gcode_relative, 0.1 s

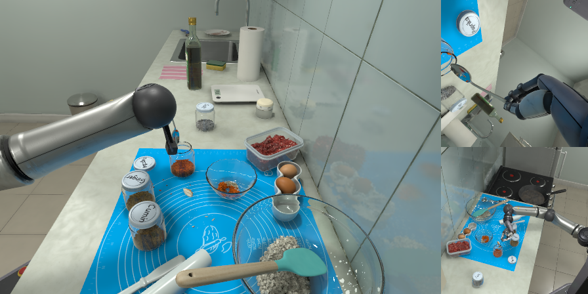R 534 -406 201, 89 33 -32, -38 92 -12, 0, tips 13 34 104, 19 44 105, 5 44 104, -8 36 47. Camera 221 -879 472, 59 55 -59, 70 -72 3

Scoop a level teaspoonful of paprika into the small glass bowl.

G91 G1 X0.3 Y-1.2 Z-8.5
